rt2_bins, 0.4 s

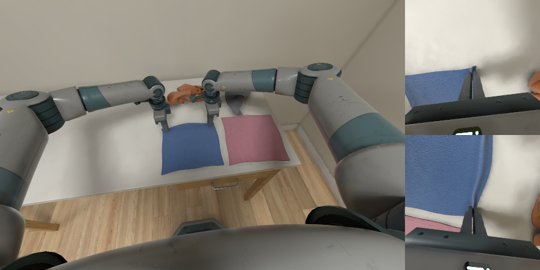R 645 -124 836, 0 0 -100, 100 2 0, 4. L 640 106 835, 0 0 -100, 100 2 0, 4. Base. Head -8 55. Camera 126 -10 1489, 57 -8 -82, -14 -99 0

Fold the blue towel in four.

0 111 128 150 128 128 128 255 110 128 150 128 128 128 255 128 128 128 128 128
